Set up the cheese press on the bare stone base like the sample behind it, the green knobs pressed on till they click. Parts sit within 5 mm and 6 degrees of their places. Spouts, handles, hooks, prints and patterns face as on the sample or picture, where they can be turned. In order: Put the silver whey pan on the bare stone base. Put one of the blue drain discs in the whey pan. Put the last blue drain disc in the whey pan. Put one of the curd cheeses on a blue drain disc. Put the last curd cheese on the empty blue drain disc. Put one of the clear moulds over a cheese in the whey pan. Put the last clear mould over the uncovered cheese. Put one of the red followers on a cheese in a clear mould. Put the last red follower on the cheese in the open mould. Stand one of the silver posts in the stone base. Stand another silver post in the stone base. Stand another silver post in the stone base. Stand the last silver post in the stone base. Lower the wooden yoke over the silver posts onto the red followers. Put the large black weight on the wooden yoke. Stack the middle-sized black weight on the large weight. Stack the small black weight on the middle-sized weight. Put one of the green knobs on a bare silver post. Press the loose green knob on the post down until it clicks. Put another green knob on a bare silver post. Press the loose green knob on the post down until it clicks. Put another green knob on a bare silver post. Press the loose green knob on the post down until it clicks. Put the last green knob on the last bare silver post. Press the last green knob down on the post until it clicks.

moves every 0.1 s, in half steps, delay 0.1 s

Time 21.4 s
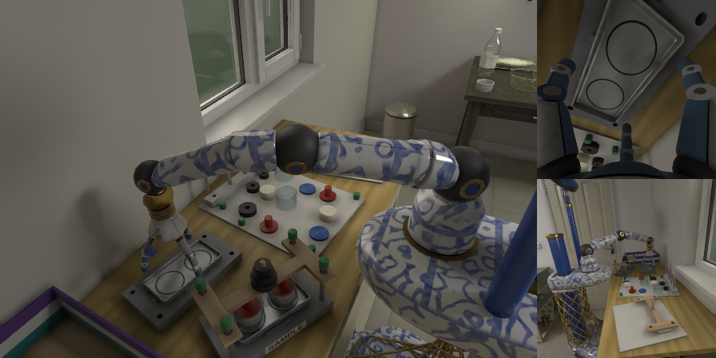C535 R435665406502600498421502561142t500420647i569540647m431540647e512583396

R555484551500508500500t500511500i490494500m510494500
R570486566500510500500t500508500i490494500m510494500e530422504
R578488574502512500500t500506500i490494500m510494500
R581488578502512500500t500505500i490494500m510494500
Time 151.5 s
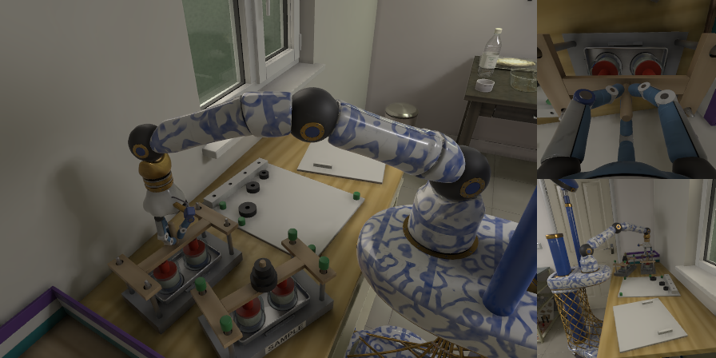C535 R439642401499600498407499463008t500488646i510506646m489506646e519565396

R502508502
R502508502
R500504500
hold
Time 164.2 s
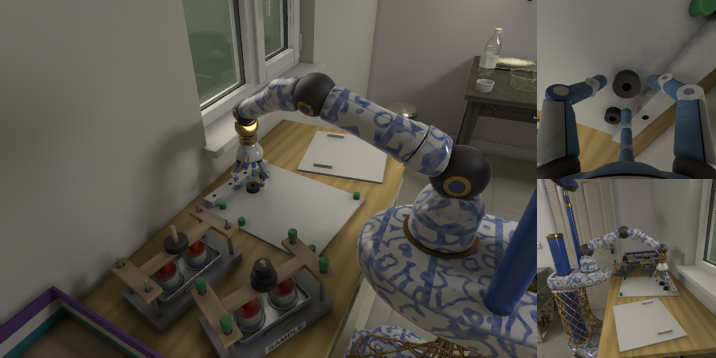C535 R478669496500600500418500557063t500461646i534520646m465520646e525573439

hold
R500512500t500504500i496498500m504498500
R500524500
R500528500t500504500i496498500
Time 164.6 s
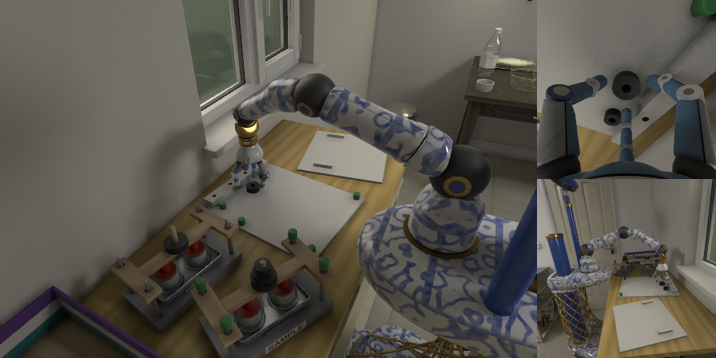C535 R478671496500600500418500557060t500462646i533519646m467519646e525574439

R500524500t500504500i496498500m504498500
R500514500t500504500i496498500
Rt500504500i496498500m503498500
Rt500504500i496498500m503498500
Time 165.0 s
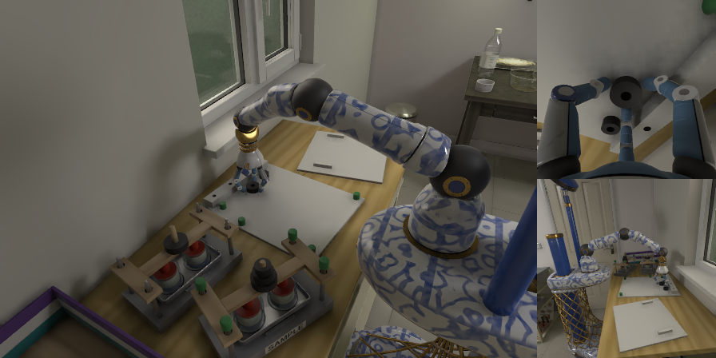C535 R477676496500600500418500557050t500467646i528517646m471517646e524577440

Rt500504500i496498500m503498500
Rt500504500i496498500m503498500
Rt500499500i496497500m503498500
Ri499499500m499501500
Rt500505499i495496498m505497499
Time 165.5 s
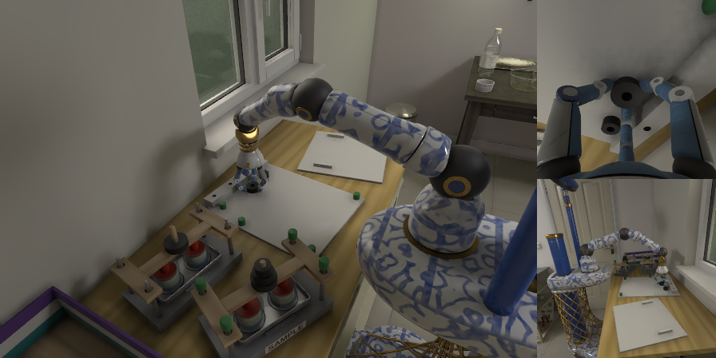C535 R477675496500600500418500557043t500471647i524515647m474515646e524577440

Rt500511497i488493495m511494496
Rt500515495i484491492m517491493
hold
hold
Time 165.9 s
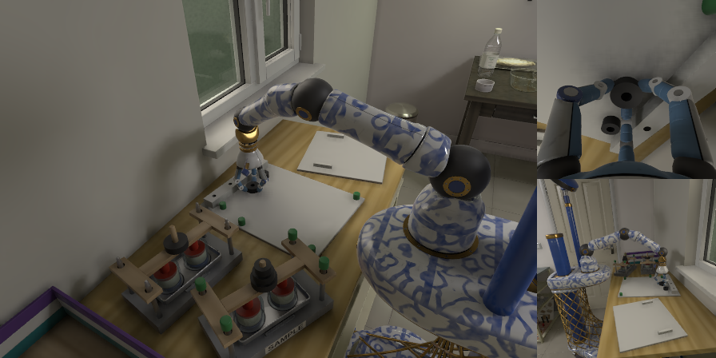C535 R477675496500600500418500557040t500472646i523513646m475515646e524577440

hold
hold
R499478496m515490494
R495454487
R486436464
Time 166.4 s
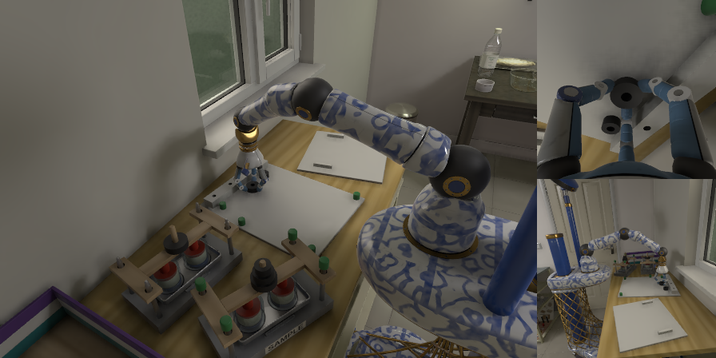C535 R477674495500600500418500557039t500473646i523513646m475515646e524576439

R478428441
R471430425500502500500
R467436417i485493494m516491493
R464444412500502498500e498468437
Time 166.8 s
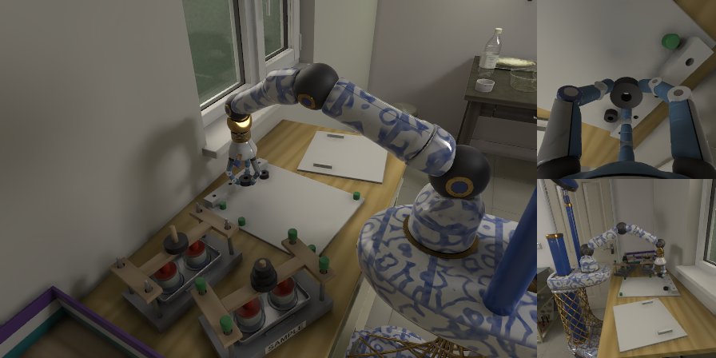C535 R473659484499600500418499557039t500472646i523513646m475514646e525565430

R463448410e496476437
R463452408
R463454408
R462456406500502500500
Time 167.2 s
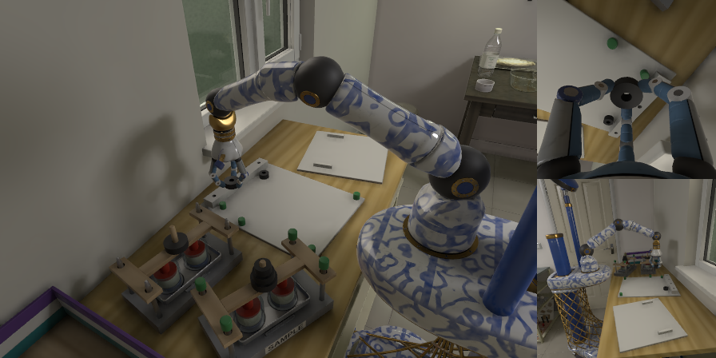C535 R464648464500600500418500558039t500473646i523513646m475515646e524558416

R462456404
R462458404
R462460406500502500500
R462462404
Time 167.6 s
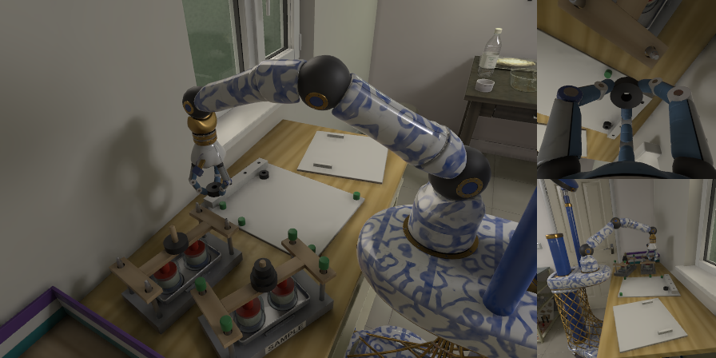C535 R456638442500600500419500559039t500473646i523513646m475515646e525555406

R462462404
R462464404
R460468405500502498500
R462476406
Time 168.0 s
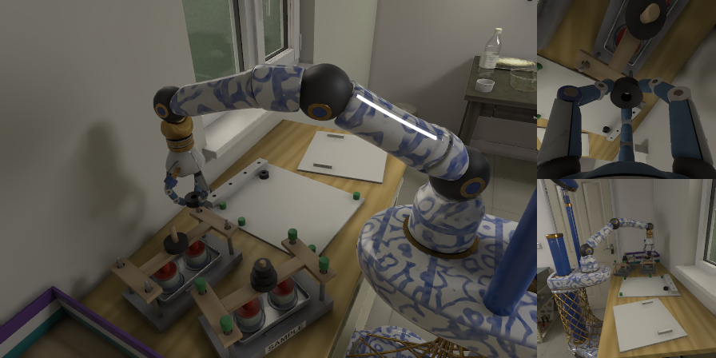C535 R447630421500600501420500559039t500473646i523513646m475515646e524556397

R464484414
R475498436
R485510462i484494494
R492508483
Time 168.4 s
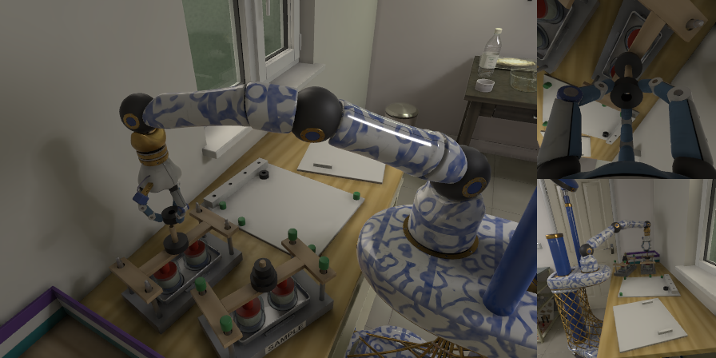C535 R440627403501600501420500560039t500473646i523513646m475515646e520565393

hold
R500498500
hold
hold
R503504503
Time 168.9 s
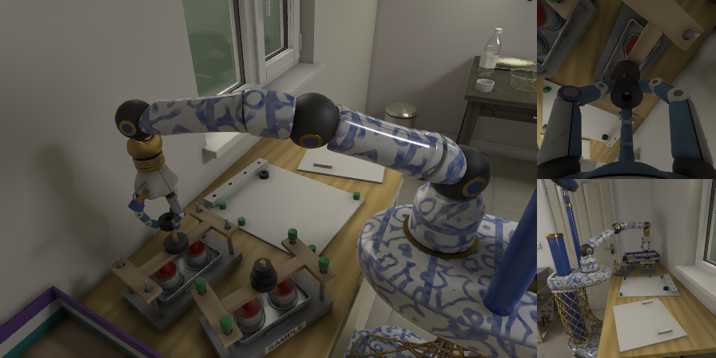C535 R439628400501600500420501560039t500473646i523514646m475515646e519566392

R503510503
R502514502
R502516502
R500520500e502506489
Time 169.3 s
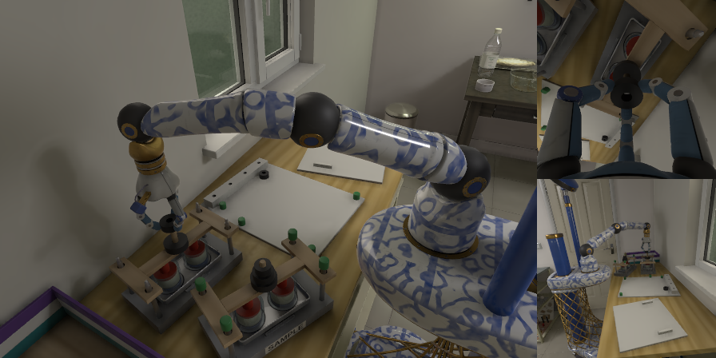C535 R439631401501600500420501560039t500473646i522514646m475515646e519566392

R500524500
R500532500
R502538502
R502532500
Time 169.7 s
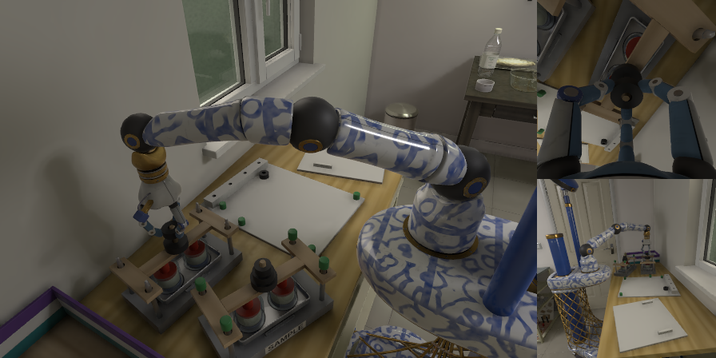C535 R439637401501600500420501560039t500473646i522514646m475515646e518568390

R500522498
R500510500
Rt500511496m517492493
hold
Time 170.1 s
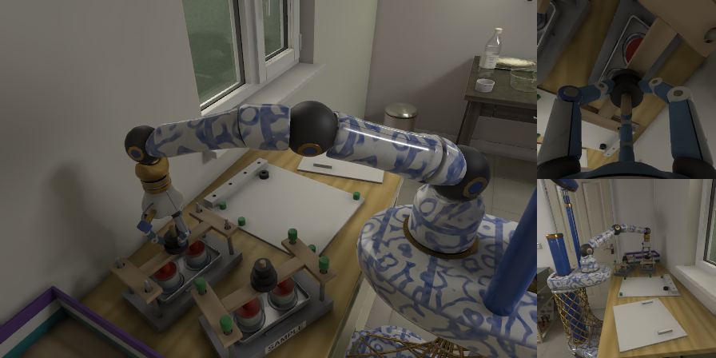C535 R439642401501600500420501560039t500473646i522514646m475515646e518569390

hold
R500500500500502500500t500506498i492497497m509495497
Rt500499500i499500500m500499500
R500500500500502500500i501500500m499500500
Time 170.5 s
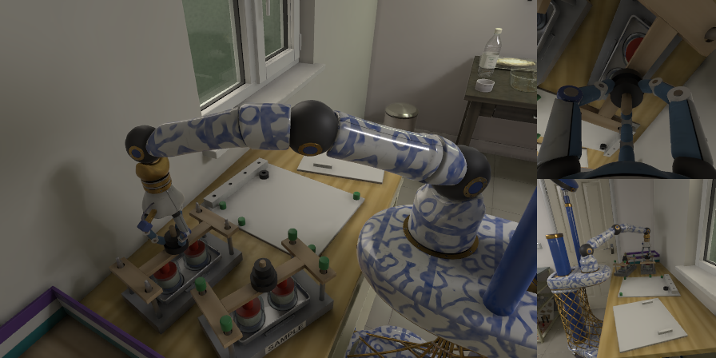C535 R439642401501600500420500561039t500473646i523514646m475515646e518569390

Rt500498500i501501500m499501500
Rt500498500i502501500m499501500
R500498500t500497500i502502500m498501500
R500480500t500497500i503502500m497502500
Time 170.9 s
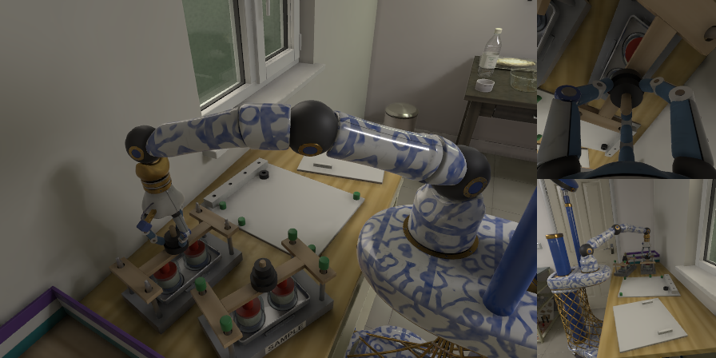C535 R439642401501600500421500561044t500470646i525515646m473516646e518569390

R500464500500498500500i504502500m498501500
R500472500t500498500
hold
Ri502500500
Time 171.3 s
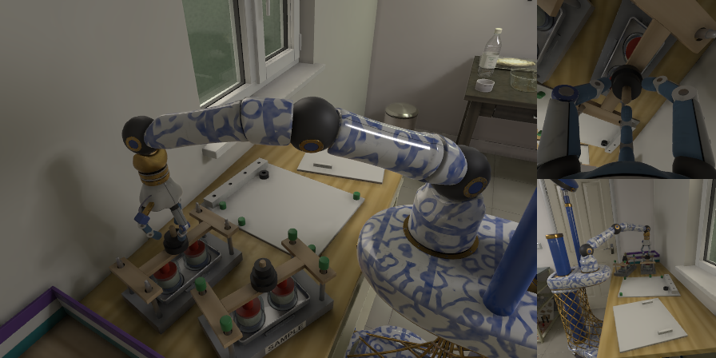C535 R439637401501600500420500561051t500467646i528517646m470517646e519567390

Rt500499500
R502498502t500502500i498499500m502499500
R504484507t500501500i498499500
R505468515t500505499i493496498m507496498
R515468538t500503500i498499500m503498500
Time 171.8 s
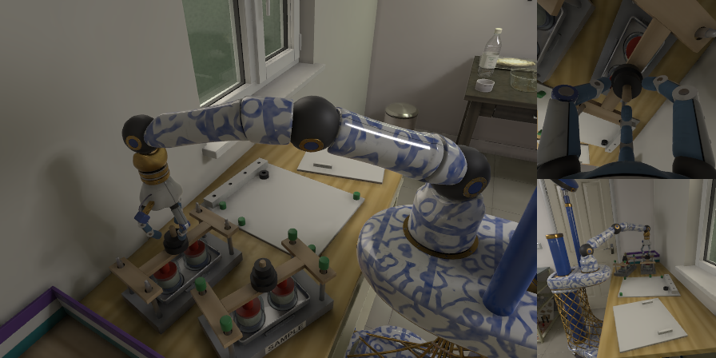C535 R439635401501600500420500561049t500467646i528516646m472517646e519567391

R526478562t500504499i495497499m505497499
R535492582500500502500t500500501i501500501m499500501
R539506592t500502499i497498499m503498499
R540516595t500507498i491495497m509495497
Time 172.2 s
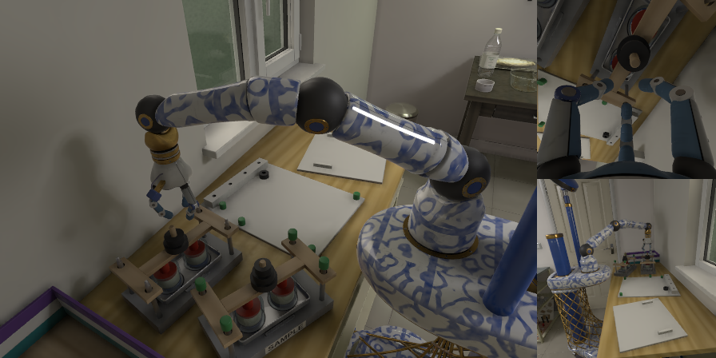C535 R444631414500600500420500561040t500471646i524514646m476514646e523559395

R540522595502498500500t500500501i501501501m499501501e510482526
R540526594502498502500e508488527
R539526592e506492536
R540528594e503496540
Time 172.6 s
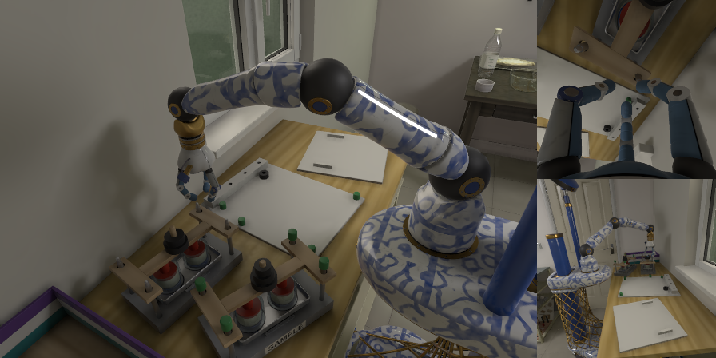C535 R453636435499600501420498560037t500472646i523513646m478513646e525554401

R540528594t500499500e501500541
R539528592502498502500
R537528592m499500500
R540528594
